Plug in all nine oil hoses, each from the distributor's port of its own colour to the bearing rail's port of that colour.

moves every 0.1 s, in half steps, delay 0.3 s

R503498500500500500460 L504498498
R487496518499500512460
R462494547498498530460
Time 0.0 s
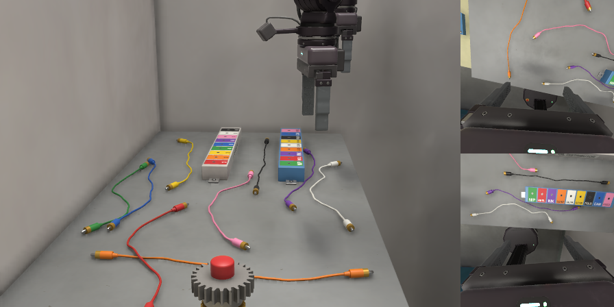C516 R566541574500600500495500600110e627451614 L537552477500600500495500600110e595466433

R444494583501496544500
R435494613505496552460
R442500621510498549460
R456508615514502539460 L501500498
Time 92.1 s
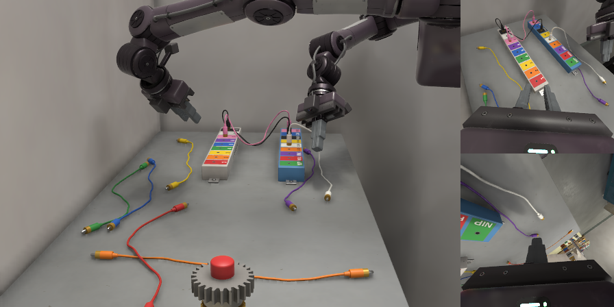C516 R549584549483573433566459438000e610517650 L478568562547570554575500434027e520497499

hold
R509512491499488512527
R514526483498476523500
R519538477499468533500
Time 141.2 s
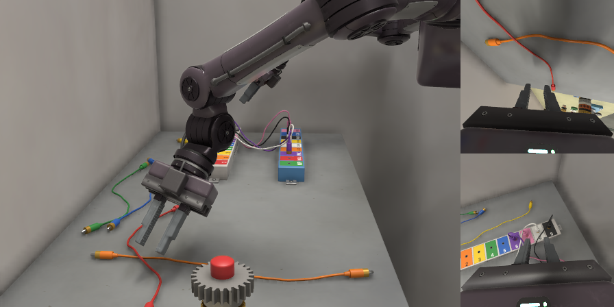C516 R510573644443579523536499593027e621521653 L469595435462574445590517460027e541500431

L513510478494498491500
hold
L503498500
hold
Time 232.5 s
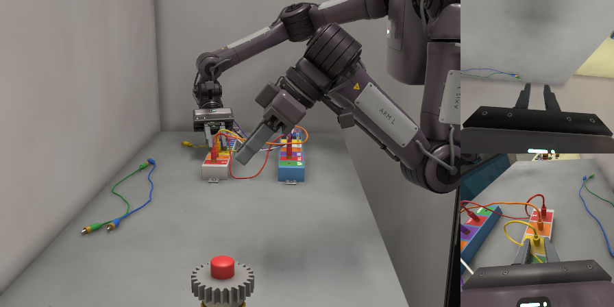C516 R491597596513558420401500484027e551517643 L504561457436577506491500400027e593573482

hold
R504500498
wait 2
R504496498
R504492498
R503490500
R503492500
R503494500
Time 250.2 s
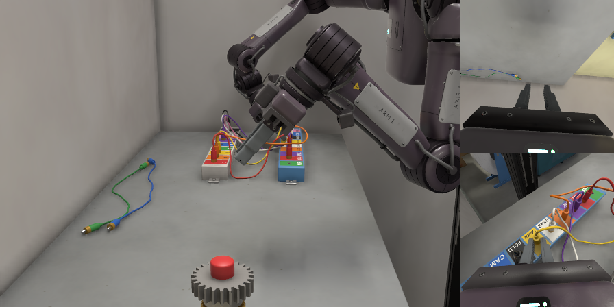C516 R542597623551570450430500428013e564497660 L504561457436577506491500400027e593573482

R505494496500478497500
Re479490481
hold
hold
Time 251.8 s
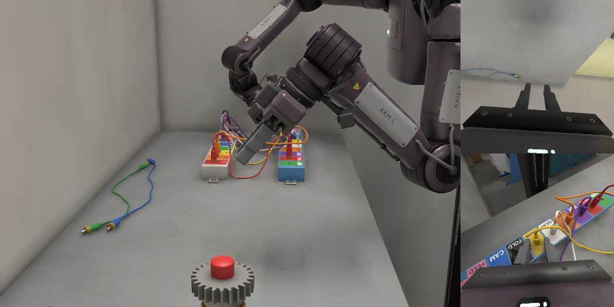C516 R542597623558569458441500419027e558495654 L504561457436577506491500400027e593572482

R504492498504500505500
R504494498504500505500
hold
hold
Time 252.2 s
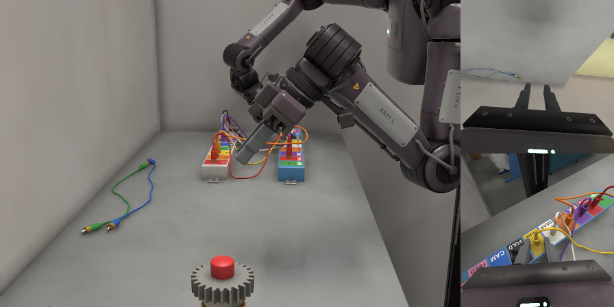C516 R542596623557571459441500419027e559494656 L504561457436577506491500400027e593572482

hold
R501498498500500500473
hold
hold
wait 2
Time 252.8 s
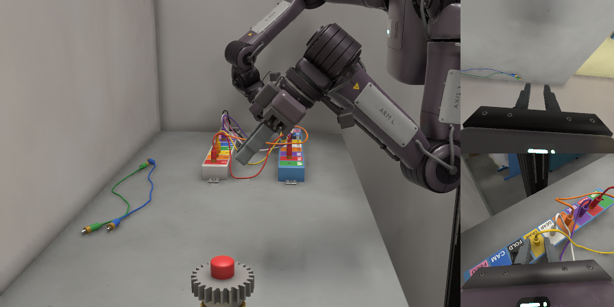C516 R542596623555573460441500419027e561493657 L504561457436577506491500400027e593573482

hold
hold
hold
R502502497496500495500
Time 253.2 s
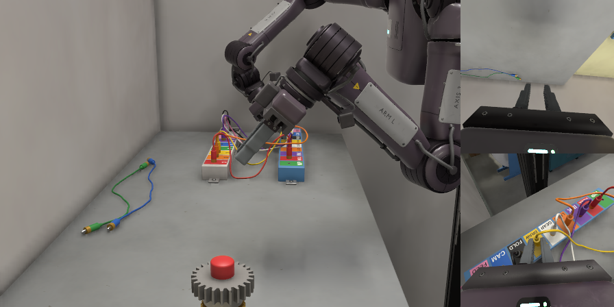C516 R542596623555573460441500419013e561493657 L504561457436577506491500400027e593573482

R501502498493500493500
R501504498496500495500
hold
hold
R501504498500500503500
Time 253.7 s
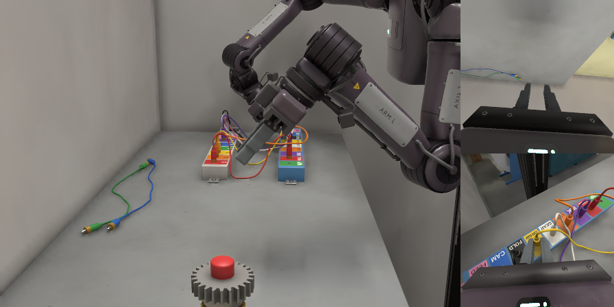C516 R542596623559569457441500419012e558495655 L504561457436577506491500400027e593572482

R500508500
R500510500500500503500
R500512500502500504500
hold
R500512500
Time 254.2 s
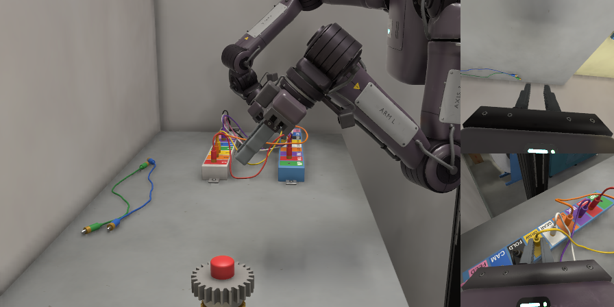C516 R542596623559569458441500419013e558495654 L504561457436577506491500400027e593572482

hold
hold
R501504498500500503500
R502496497499500502500
R502494497
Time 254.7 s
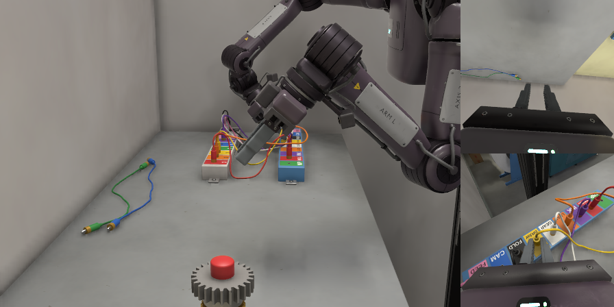C516 R542596623558569458441500419013e558495654 L504561457436577506491500400027e593572482

hold
hold
hold
R502496497500500500514
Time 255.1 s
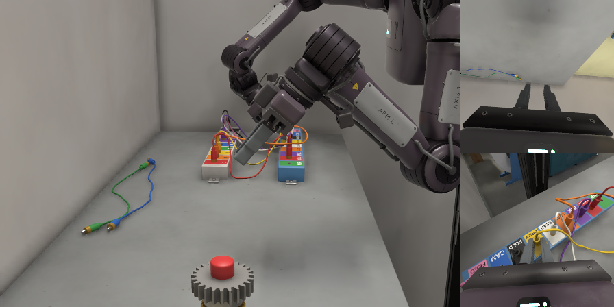C516 R542596623558570458441500419013e558495655 L504561457436577506491500400027e593573482

R501498498
hold
hold
hold
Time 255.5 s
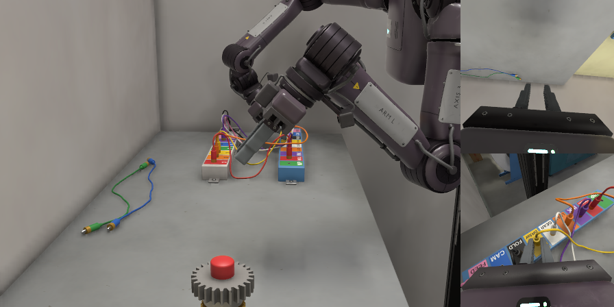C516 R542596623558570458441500419013e559495655 L504561457436577506491500400027e593573482

hold
hold
hold
R486478510 L488502511488516499500
R468454524 L471504521474534499500
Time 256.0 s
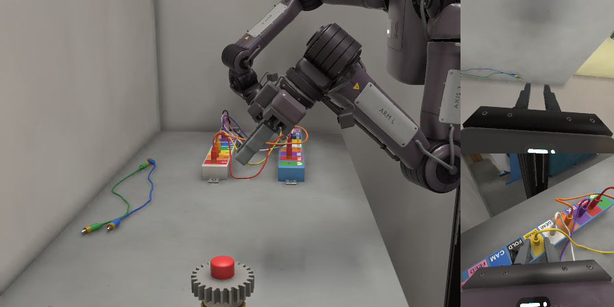C516 R542596623558570458441500419027e558495655 L504561457436577506491500400027e593572482

R455438532502500504500 L458506529462548498500
R454434534505500506500 L450508536456556496500
R461436528511500515500 L449506542451562497500
R471444524517500521500 L449504545447566499500
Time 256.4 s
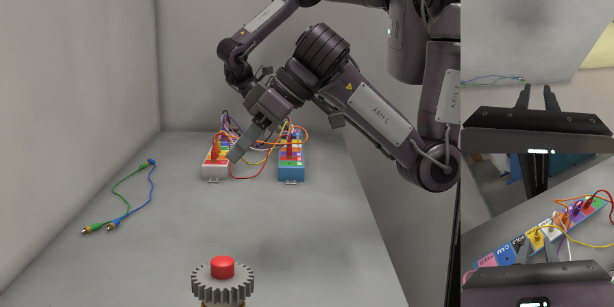C516 R535588628557571458441500419027e556490652 L498562461438579506469483406027e589572482

R485456519520500527500 L451504549447568499500
R490470510520500527500 L451504549447566499500
R493480503515500520500 L450502548447566502500
R496488499510500514500 L450504548446568501500
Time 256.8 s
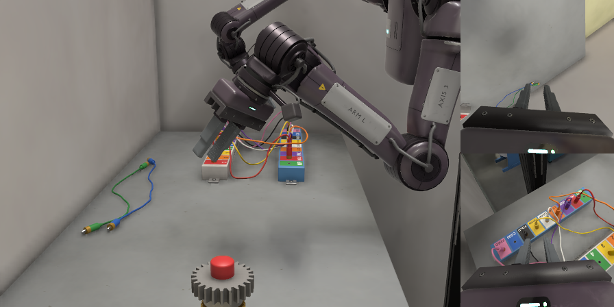C516 R528576633546583467441500419027e563480656 L486564471443582504430454445027e583571482

R498494499 L450506550446568501500
L453506550446568501500
L458506549444568500500
R503498500502500501500 L461506548444566500500
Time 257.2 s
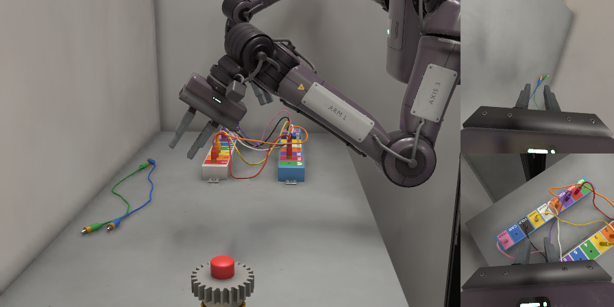C516 R527573634536590474441500419027e570478661 L475565482444583498418444508027e578569481

L463508550444566500500
R502498497 L464508548442566499500
L465512544442566499500
L466516542443566497500
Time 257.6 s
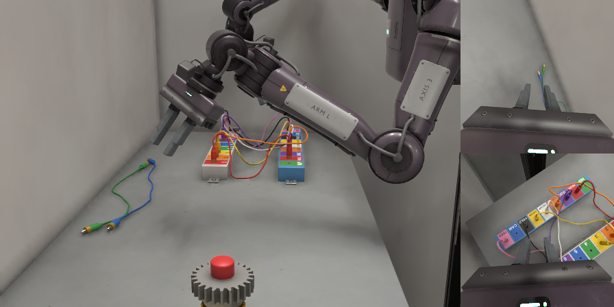C516 R527573634535590474441500419027e570478661 L466567492442581492433459562027e574568479

L469518541442564496500
L471518541440562495500
L473520535440562495500
L474522533441562493500
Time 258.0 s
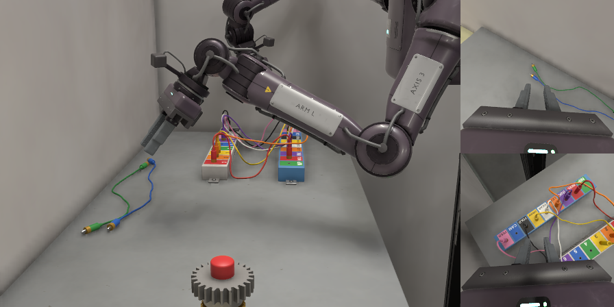C516 R527573634535590474441500419027e570478661 L457571503438577485480503598027e566563473

L475526529441562490500
L477528523439560489500
L479530517438558488500
L479532512438556488500
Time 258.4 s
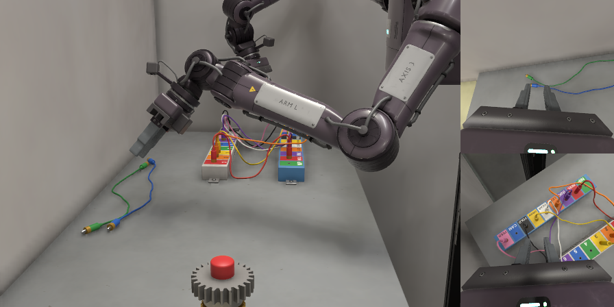C516 R527573634535590474441500419027e570478661 L451575510435573481521542588027e560558469

L480534508439556486500
L482530502443550484500
L488518499465530490500
L498504499490510498500
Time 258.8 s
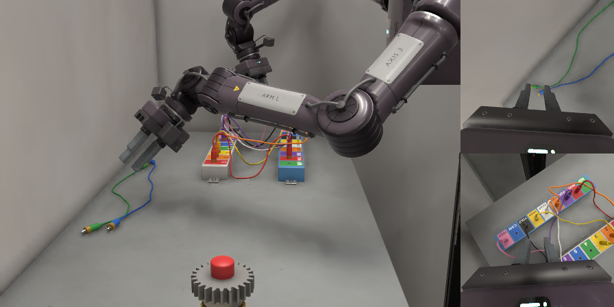C516 R527573634535590474441500419027e570478661 L446583514432569476557571542027e551549466

hold
hold
hold
hold
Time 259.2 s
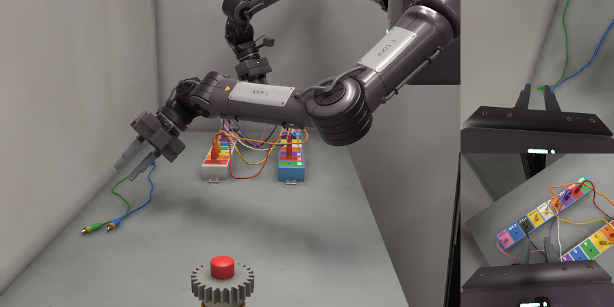C516 R527573634535590474441500419027e570478661 L444586514431568473567573514027e546544466

L492516494472522490500
L484532489446542479500
L483534479438548476500
L487530469438546476500
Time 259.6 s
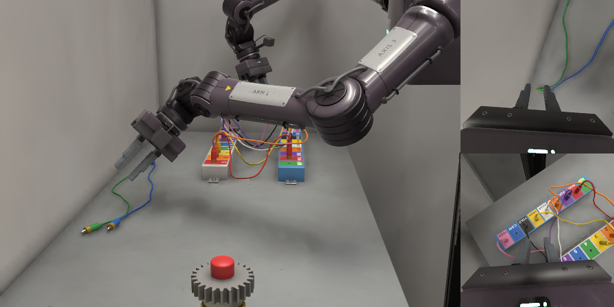C516 R527573634535590474441500419027e570478661 L443588514432567472569572504027e545543466

R504496498 L490526459437544475500
R504496498 L492524455438542474500
L494520452443538473500
L496516451451532473500
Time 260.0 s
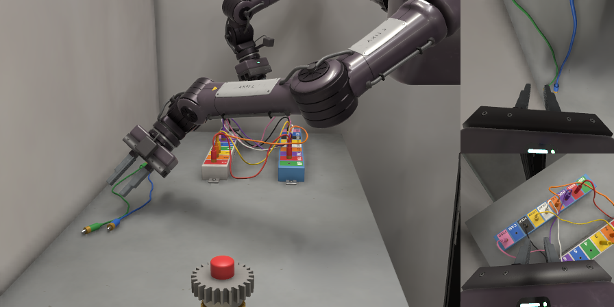C516 R527573634535590474441500419027e570478661 L439595508433565464572546449027e539535468

L497510459462524478500
L498506472473516486500
L501502484486508492500
L502500494495502497500
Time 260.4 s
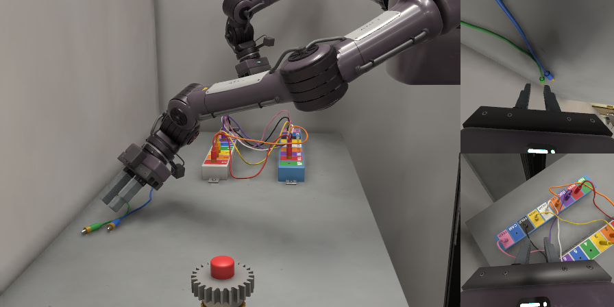C516 R527573634535590474441500419027e570478661 L438599498435563456561508421027e535530469

hold
hold
hold
hold
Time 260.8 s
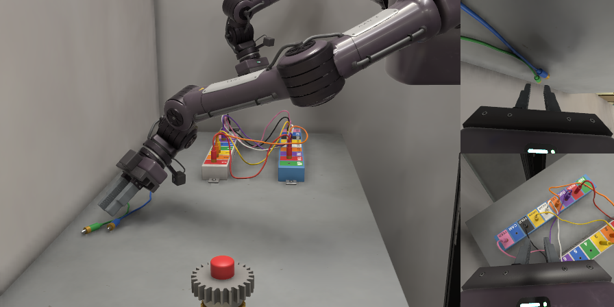C516 R527573634535590474441500419027e570478661 L437600496436562454558500419027e535529470

hold
L505498496
hold
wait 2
L489506488499502502500
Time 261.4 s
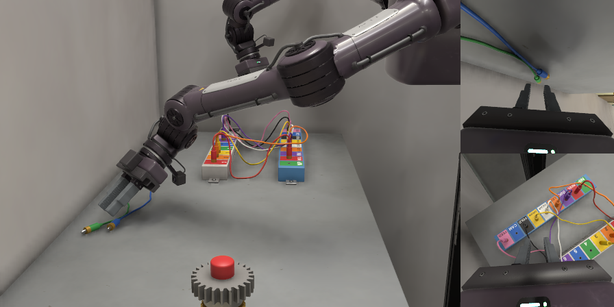C516 R527573634535590474441500419027e570478661 L438600496436562454558500419027e535529470

L479514478499504502500
L476518476500504500500
L479520478
L487518484500502500500
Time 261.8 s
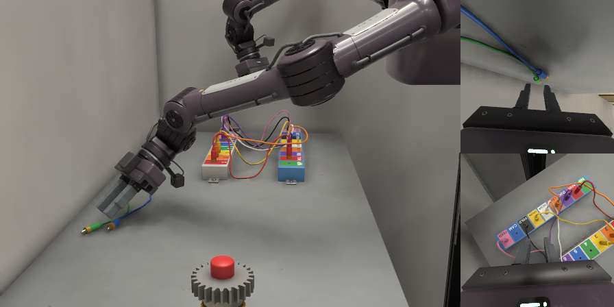C516 R527573634535590474441500419027e570478661 L435601494435561455557500418027e535529471

L496514492
L501510496
L502506497
hold
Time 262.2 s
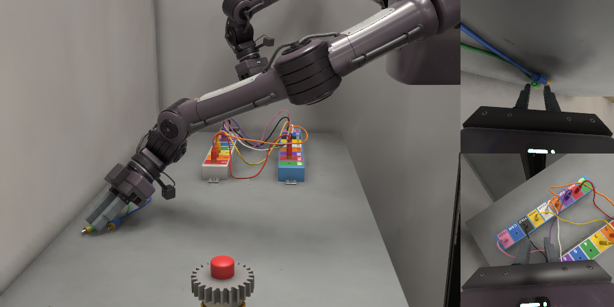C516 R527573634535590474441500419027e570478661 L431606491435562456556500417027e534529474

hold
L503500500500500500473
hold
hold
hold
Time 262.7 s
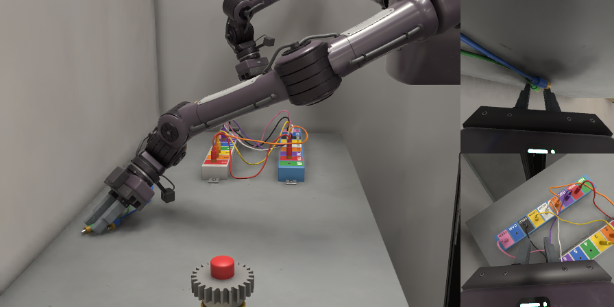C516 R527573634535590474441500419027e570478661 L431607491435561455556500417026e534530474

hold
L503500495
hold
hold
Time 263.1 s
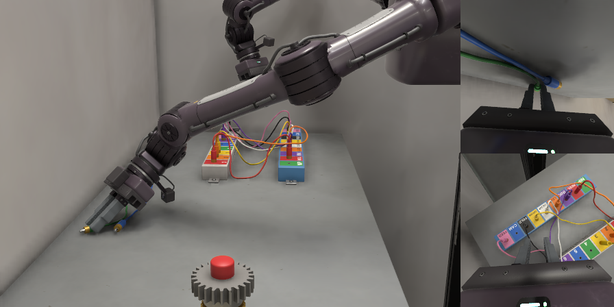C516 R527573634535590474441500419027e570478661 L431607491435561456556500417012e534530474

hold
L509476504504500501500
L520448514508498503500
L529428528517496507500
L539426542528496510500
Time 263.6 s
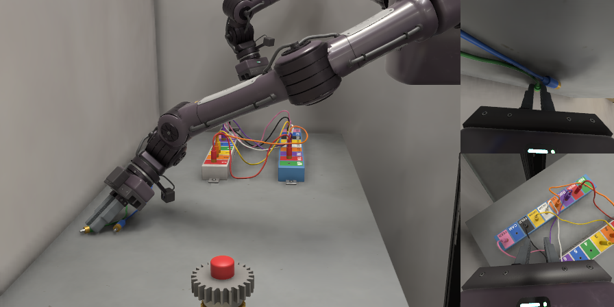C516 R527573634535590474441500419027e570478661 L431606491435562456556500417012e534529472

L549428556541494511500
L558430567550492513500
L563436571554490511500
L567442571554490506500
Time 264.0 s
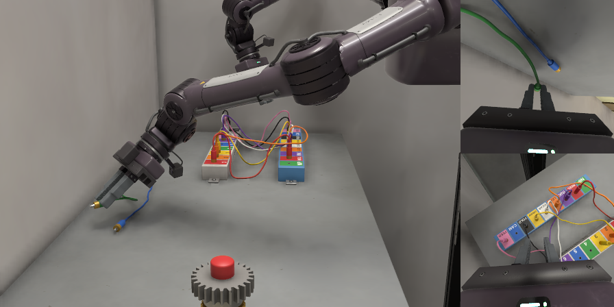C516 R527573634535590474441500419027e570478661 L438592499432564465557517420012e538528460

L573452573555488502500
L579464575556488497500
L587478578555486495500
L593490577553486491500
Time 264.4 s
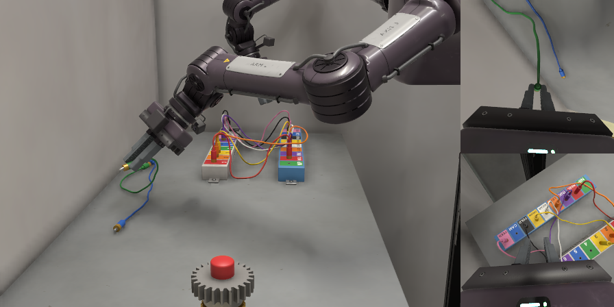C516 R527573634535590474441500419027e570478661 L452578515429569487560550438012e546537455

L596496575552486485500e541564539
L600500573551484482500
L604502571549484478500
L602500567547484474500
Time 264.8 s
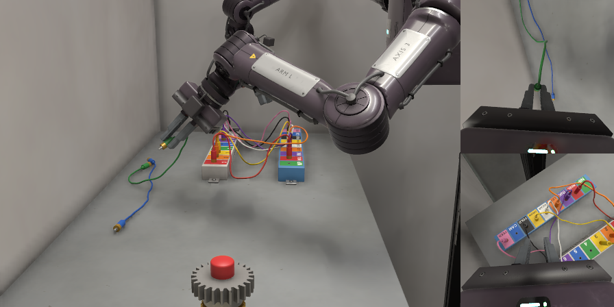C516 R527573634535590474441500419027e570478661 L471574531433574509568566468012e555551461

L592498560542484475500e531536556
L585500552534486475500e485490497
L586502551534488472500e457462460
L596502550536486466500e457458457
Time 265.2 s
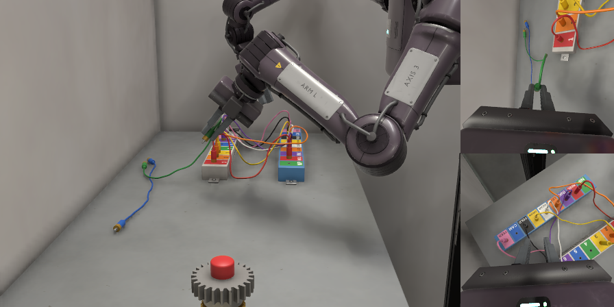C516 R527573634535590474441500419027e570478661 L490574545442577527579561497012e565562471

L610502552535484461500e465464470
L613502552531484459500e474472482
L606506547528484461500e481480485
L588518538522488464500e492486480
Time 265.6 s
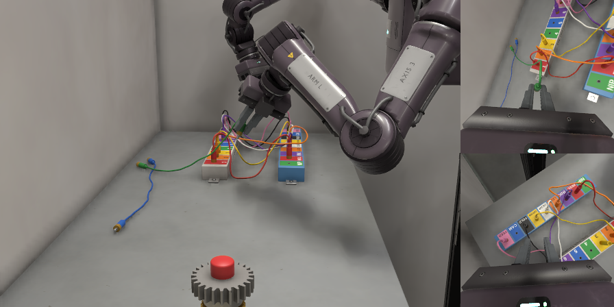C516 R527573634535590474441500419027e570478661 L509574557453578541588542521012e560557467

L567532527517492473500e506494475
L541548514510494482500e526508474
L521554505506496492500e538514473
L510550500
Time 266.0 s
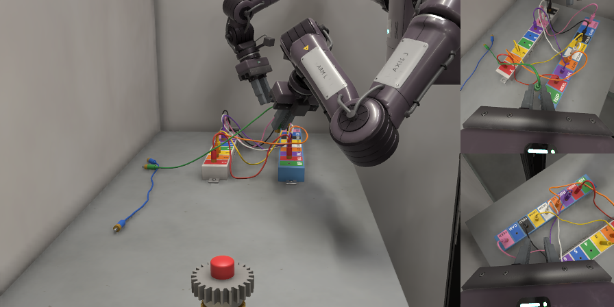C516 R527573635535590474441500419027e570478661 L531576567470579553592510537012e556553463

L504540498
L501526498
L500514497
hold
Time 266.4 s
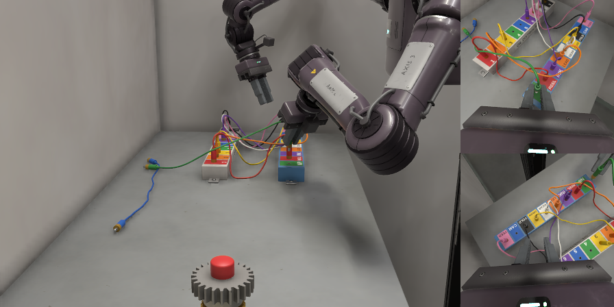C516 R527573634535590474441500419027e570478661 L537588569475579556591500541012e564555457

hold
hold
L504506498
L505512496
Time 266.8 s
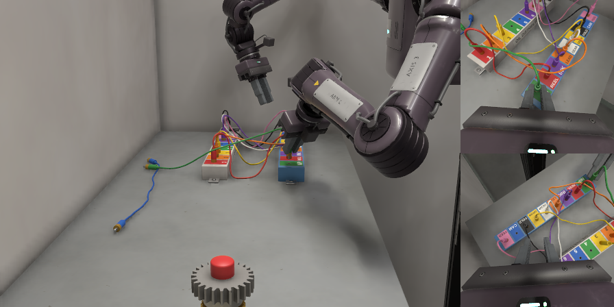C516 R527573634535590474441500419027e570478661 L536591569475579556591500541012e565555456

L503512495
L502510497
L502512497
L502514497
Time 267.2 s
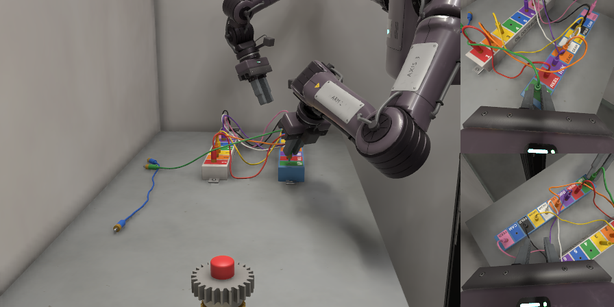C516 R527573634535590474441500419027e570478661 L537593569475579556591500541012e566555455

hold
hold
L503506495
hold
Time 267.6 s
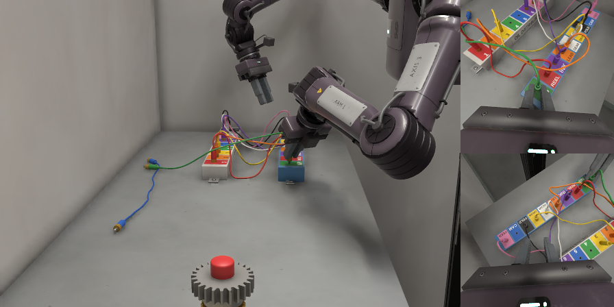C516 R527573634535590474441500419027e570478661 L537595569474578557591500541012e567555454

hold
L503512495497500498500
L503518495
L503518495
L503516495494502498500
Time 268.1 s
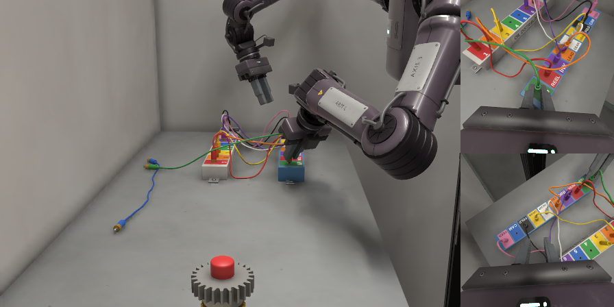C516 R527573634535590474441500419027e570478661 L537595569474578557591500541012e567555454

L505514493
L505514493497500498500
hold
hold
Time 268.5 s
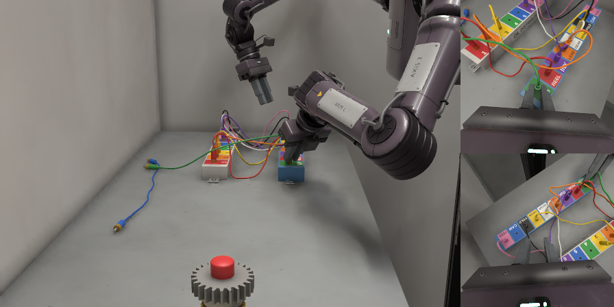C516 R527573634535590474441500419027e570478661 L537596569475579556592500540012e567555454

L505504496
L504496498498500499500
L504494498
hold
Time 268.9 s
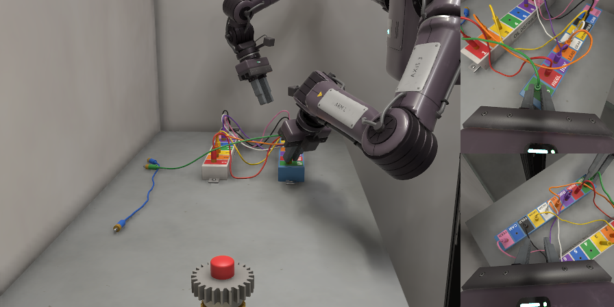C516 R527573634535590474441500419027e570478661 L537596569475579556591500541012e567556454

hold
L504496498502500501514
L504498498
hold
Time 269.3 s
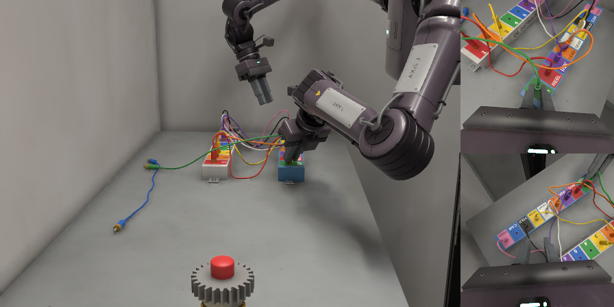C516 R527573634535590474441500419027e570478661 L537596569475579556591500541012e567556454

hold
hold
hold
hold
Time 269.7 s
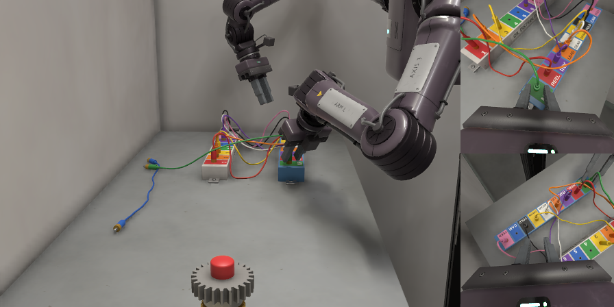C516 R527573634535590474441500419027e570478661 L537596569475579556591500541026e567556454

hold
R478502482503498510500 L506480485
R452506464506496519500 L512458472
R432508450510496527500 L518440464
R421506442513496534500 L520430458
R412502438515496538500 L518430461
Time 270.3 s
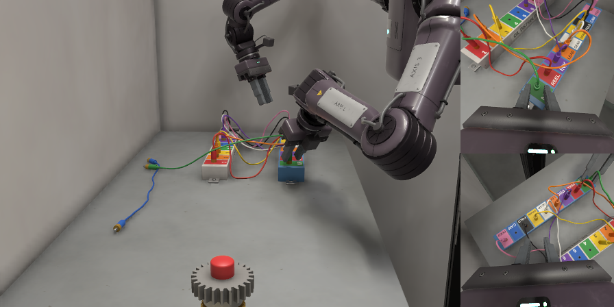C516 R523574632531592476442498419027e569478660 L537593567475579556591500541026e567554452

R407500435517494539500 L516438467e459462489
R404500435517494539500e456506462 L512454476e458458487
R402498434517494539500e453506455 L507470483e471470492
R404500435518494537500e450502446 L504486491e485486497
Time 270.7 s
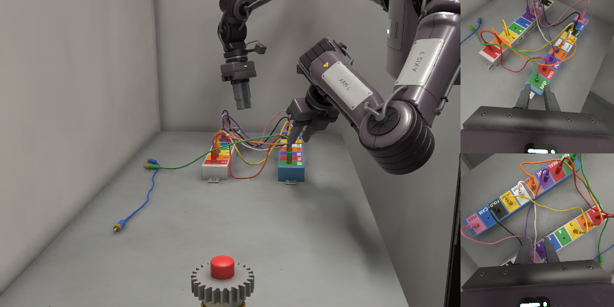C516 R507575622511598485445493417027e565478657 L541580560475579556591500541026e565551450

R405498436520494538500e447502433 L504494498
R407500437520494538500e449506430
R412506441520494538500
R423522449522494538500e458536439
